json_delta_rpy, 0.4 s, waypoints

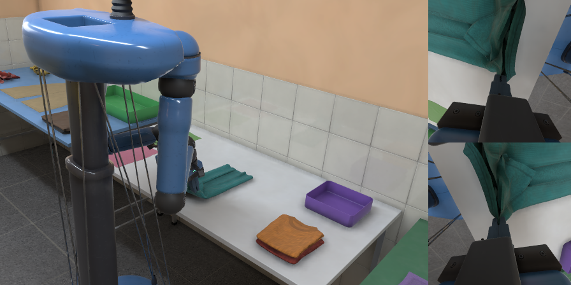R 300 -75 80, 27 1 -96, 96 0 27, 4. L 301 75 79, 27 1 -96, -96 0 -27, 2. Base. Camera -718 -1178 953, 65 64 -40, 72 -69 5

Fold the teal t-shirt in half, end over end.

{"right": {"position": {"x": 31.3, "y": 0.1, "z": 31.6}, "rotation": {"roll": -0.2, "pitch": -4.6, "yaw": 0.0}, "grip": 0.00}, "left": {"position": {"x": 30.3, "y": -0.6, "z": 31.7}, "rotation": {"roll": 0.6, "pitch": -4.5, "yaw": -0.1}, "grip": 0.00}, "base": {"forward": 0.1, "left": 0.0, "turn_left": 0.0}}
